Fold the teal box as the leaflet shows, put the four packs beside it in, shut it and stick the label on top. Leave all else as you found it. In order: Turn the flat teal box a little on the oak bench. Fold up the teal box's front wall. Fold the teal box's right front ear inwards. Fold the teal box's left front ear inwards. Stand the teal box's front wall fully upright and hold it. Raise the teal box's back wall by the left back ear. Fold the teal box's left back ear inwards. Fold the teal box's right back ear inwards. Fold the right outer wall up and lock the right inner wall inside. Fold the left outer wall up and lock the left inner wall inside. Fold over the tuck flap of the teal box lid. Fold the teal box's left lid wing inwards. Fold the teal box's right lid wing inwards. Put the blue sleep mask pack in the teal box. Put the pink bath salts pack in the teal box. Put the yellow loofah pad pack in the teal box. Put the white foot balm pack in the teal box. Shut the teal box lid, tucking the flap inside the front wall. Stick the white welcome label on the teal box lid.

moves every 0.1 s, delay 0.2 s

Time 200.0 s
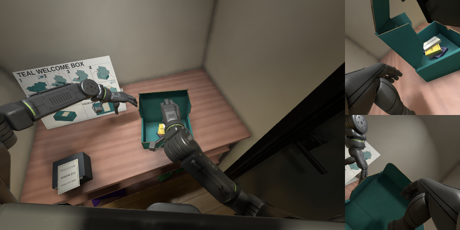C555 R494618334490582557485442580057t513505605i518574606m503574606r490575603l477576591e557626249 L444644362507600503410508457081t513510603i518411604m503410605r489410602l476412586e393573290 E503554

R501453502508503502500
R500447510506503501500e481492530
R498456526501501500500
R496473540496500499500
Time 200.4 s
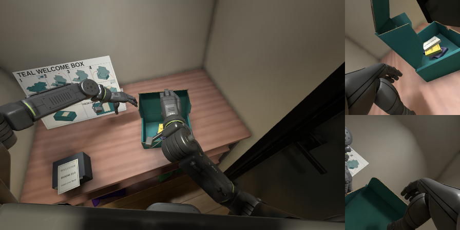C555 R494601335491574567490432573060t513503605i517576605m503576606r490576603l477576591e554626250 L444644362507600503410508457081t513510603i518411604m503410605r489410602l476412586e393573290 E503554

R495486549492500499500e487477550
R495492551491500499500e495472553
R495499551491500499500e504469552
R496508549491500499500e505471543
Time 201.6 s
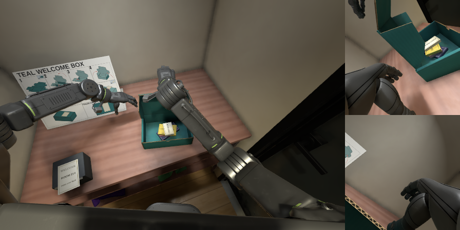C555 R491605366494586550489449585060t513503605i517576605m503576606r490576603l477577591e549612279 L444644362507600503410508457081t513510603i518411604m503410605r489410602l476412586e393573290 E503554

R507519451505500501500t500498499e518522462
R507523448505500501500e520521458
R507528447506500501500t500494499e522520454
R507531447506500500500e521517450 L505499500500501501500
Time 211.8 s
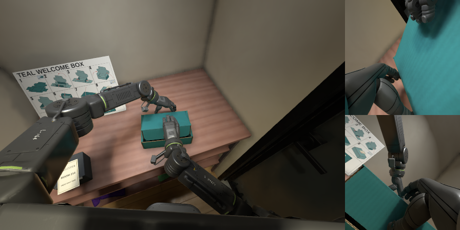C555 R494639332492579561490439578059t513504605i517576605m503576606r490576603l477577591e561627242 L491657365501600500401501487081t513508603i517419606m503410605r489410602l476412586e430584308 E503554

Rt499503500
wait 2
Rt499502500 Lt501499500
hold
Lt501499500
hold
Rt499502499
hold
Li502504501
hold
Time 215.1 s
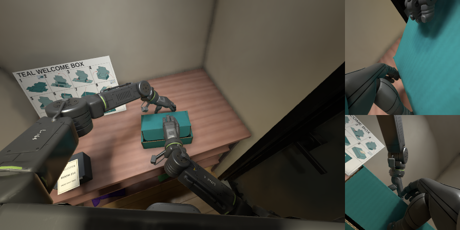C555 R494639332492579561490439578060t513503604i517576605m503576606r490576603l477577591e561627242 L491657365500600500401500487080t513506603i517418605m503410605r489410602l476412586e430584307 E503554

R500502504 Li502505501
R500505505t499504500 Li502506501
R500510503
R500512501 Li502506502
R501513499500499500500 Li501507502
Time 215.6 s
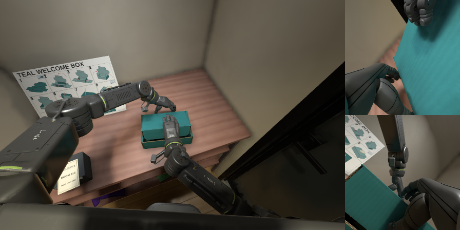C555 R494640333492579561490439578060t513503604i517576605m503576606r490576603l477577591e561627242 L491657365500600500401500487079t513506603i517419606m503410605r489410602l476412586e430584308 E503554

R501513497496499500500 Li501506501
R501513494491500499500t498502501 Li501506501
R502510491487500498500t498499501i500502500m500503500r500502500l500503499 Li502504501
R501506490484500497500t498501501i500500501m500500499r500500499l500501500e501499508
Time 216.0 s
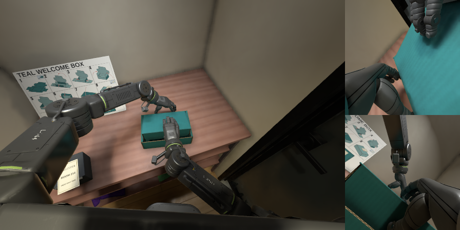C555 R494645333492580560489440579059t513504604i517576605m503576606r490576603l477577591e560627242 L491657365500600500401501487079t513507603i517420606m503410605r489410602l476412586e430584308 E503554

R501504489484500497500t498496500i500505500m500504499r500504500l500504498
R501503489484499497500t499495500i500504500m500504500r500504500 Lt499503501i501503500
R501504490485499497500t501495500 Lt499504500
R501507492485500497500t501498499l500501500 Lt499503500i500501500
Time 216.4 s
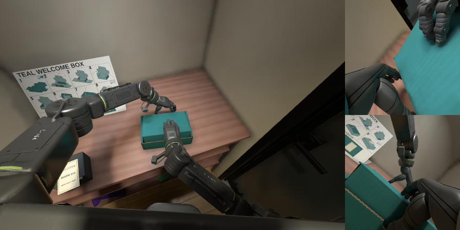C555 R495648329494589545489455588062t511503605i517578606m503577605r490578602l477579590e561627243 L491657365501600500401501487079t514506603i518420607m503410605r489410602l476412586e430584307 E503554

R500510494488500498500l500499501
R500513495490500499500i500497501l499500500 L500499499t500497501i500501501m500501500r500501500l500501500
R501514496t501499500m501496501 L499489501500500500500t500488501i500505500m500507500r500506500l500505503
R501513497i500496500l500501500 L499474505500499499500t500484501i500508499m500512500r500511500l501508504
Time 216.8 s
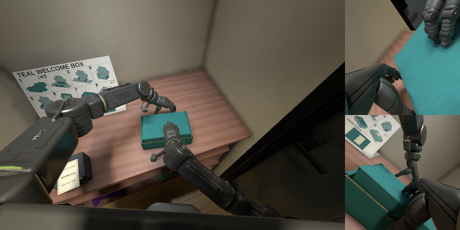C555 R495650326496596529487471595072t512499605i517583605m503584605r490581602l477581589e559627245 L491657364500600500401500487081t513511603i518420606m503410605r489410602l476412586e430584307 E503554

R501510497i501497500m501495500 L494462506502494496500t500487500i500505498m500512500r500511500e478480502
Rt500501500i500499500m500497500l500498501 L488459504504489492500t500489500i500505499m500512500r500511500l500508503
R501498498t500505500i500495500m500494500r500496500 L478464498505484489500t500488500i500509500m500512500r500511500l500509502
R501490499i500494500 L469472492506482488500t500486500i500512500m500512500r500511500l500510501
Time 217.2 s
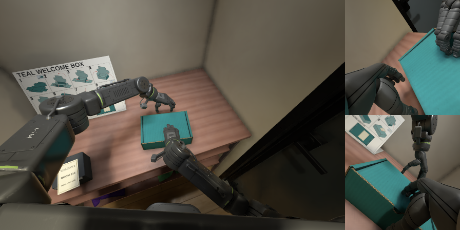C555 R495654325496597525487475596072t513498604i518580605m504584605r490581602l477581589e559627245 L490651366502600501401502485058t513495605i518428606m503421605r489421602l477419589e427581308 E503554

R503482499499499500500t500505500m500494501r500496500l500496501 L463480487506481487500t500489500i500512500m500512500r500512500l500512501
R505477499501498500500t500505500i500494500m500494500r500496500l500495501 L460485483506482486500t500497500i500506500m500511500r500512500l500513500
R509476500504493501500t500505500i500494500m500495500r500496500l500495501e519496508 L458489481506482486500t500497500i500504500m500505500r500506500l500505500
R512478501507488503500t500504500i500494500m500495500r500496500l500494500 L458491480506482487500t500499500m500500499r500504500l500504500
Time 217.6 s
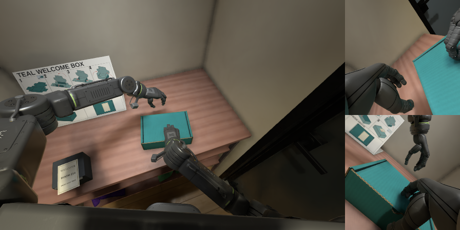C555 R495653325496597524487475596063t513502605i518576605m504579605r490578602l477578591e560627245 L483641366512599508406514468034t513483605i518438606m503434605r490433603l477430591e408576302 E503554

R516480502509483504500t500504500i500494500m500495500r500495500l500495500 L458492480506481487500t501488497i499508498m500501499l500502500e460495460
R518482503510482504500t500504500i500495500m500495500r500495500l500496500 L459492481506481487500t500500499i500501499m500500501
R520484504510481504500t500504500i500495500m500495500r500495500l500495500 L468494485504486490500t501492498i500504499m500503500
R520485505510481505500t500504500i500495500m500495500r500495500 L482496491503492495500t499504501i500496501m500502500
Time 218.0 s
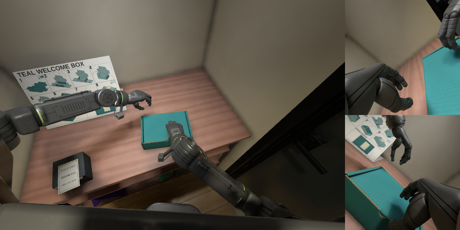C555 R499644326491595530476469592050t513508605i518568605m504573605r490572602l477569592e569625247 L467636360527594520421534449021t513477604i518445605m503441604r490442603l477440592e392574289 E503554

R521486505510481505500t500504500i500496500m500495500r500495500l500496500 L494499496501497498500i500497501m500501500
R521487506510481505500t500504500i500496500m500495500r500495500l500495500
R517490504508485504500t500504500i500496500m500495500r500495500
R510495502t500504500i500496500m500495500r500495500l500495500 L501499499
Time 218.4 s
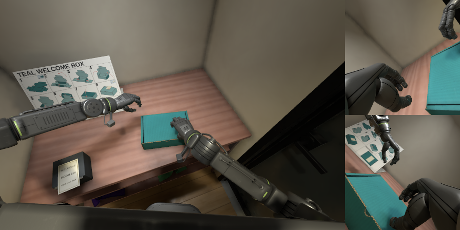C555 R505639328479590538458457580039t513513605i518562605m504566605r490566602l477564592e585618249 L459635357532591528431542441019t513476604i518444605m503443605r490443603l477441592e385574281 E503554

Rt500504500i500496500m500495500r500494500l500495500
R501499499t500505500i500496500m500495500r500495500l500495500
Rt500505500i500496500m500495500r500494500l500495500
Rt500505500i500496500m500495500r500494500l500495500
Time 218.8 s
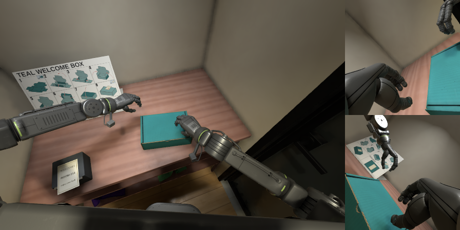C555 R508636329471587541449450570029t513517605i518557605m504560605r490559602l477558592e594613250 L459635357532591528432542441022t512477604i518444605m503443605r490443603l477441592e385574280 E503554

Rt500505500i500496500m500495500r500494500l500495500
Rt500505500i500496500m500495500r500494500l500495500
R502500499t500505500i500496500m500495500r500494500l500495500 L502499499
Rt500505500i500495500m499495500r500494500l500495500 L502500498
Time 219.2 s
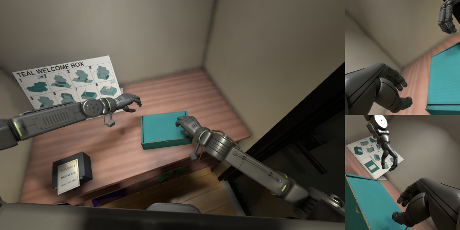C555 R509636329471587541449450570017t513523605i518552605m504554605r490552602l477551592e594612250 L459635357532591528432542441022t512477604i518444605m503443605r490443603l477441592e385574280 E503554

R502500499t500505500i500495500m499495500r500494500l500496500
Rt499505500i500495500m500495500l500497500
Rt499505500i500495500m500494500
Rt500506500
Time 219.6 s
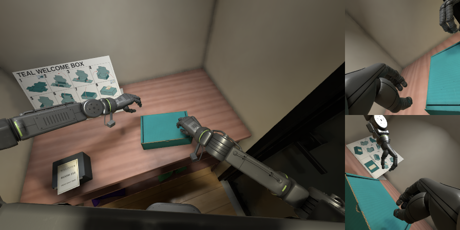C555 R509636329471587541450450570006t513529605i518547605m503548605r490544603l477545592e594612250 L459635357532591528431542441022t512477604i518444605m503443605r490443603l477441592e385574280 E503554

Rt501505498i500497499m500498499
R501500499t502520491i499488495m501494497 L502498500
R503500500t503526487i498485493m501493496 L504499501 B499500502
R506500501500501500500t502515494i498491496m500496498 L507499504500501500500 B497501505
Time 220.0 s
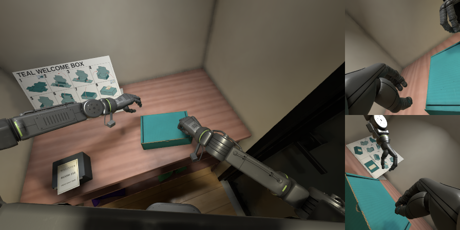C555 R509636329471587541450450570000t513534605i518543606m503542605r490542603l477544592e594612250 L459635357532591528432542441022t512477604i518444605m503443605r490443603l477441592e385574280 E503554

R509499503500502500500t501503500i498496499m500499500 L511499506500502500500 B495501508
R512499505500503500500t501500500i499498499 L515499509500503500500 B493502511
R516499507500503500500t501501499i500497499m500499500 L519499513500503500500 B490502514
R519499509500504500500t501501499i500497499m500499500 L523499516500504500500 B489503517
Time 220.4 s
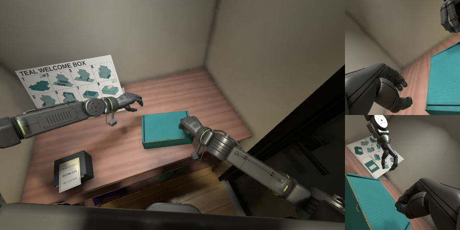C555 R511636329471587541450450571000t511538603i518543606m503541605r490542603l477544592e595612249 L461635358532591527431542441022t512477604i518444605m503443605r490443603l477441592e386575282 E503554

R522499510500504500500 L526498517501504500500 B488503519
R524500511500505500500 L529499519501505500500 B487503520
R526500512500505500500 L532499520500505500500 B486503521
R527499511501506500500m500499499 L533499520500505500500e530509523 B486503522
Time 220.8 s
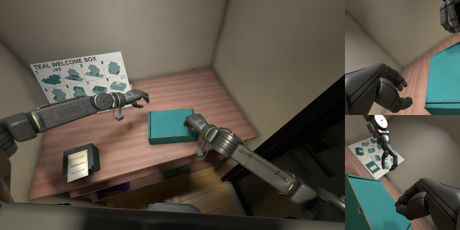C555 R516636332472587542453450573000t512537604i518543606m503541605r490542603l477544592e597610249 L467635363533591526429542444022t512477604i518444605m503443605r490443603l477441592e391578286 E503554

R527499510501506500500 L533498520500505500500 B486503522
R527499510500505500500 L533499519501505500500 B486503521
R526499509500505500500 L532499517501504500500 B487503520
R524499509500505500500 L530499516501504500500 B488503519
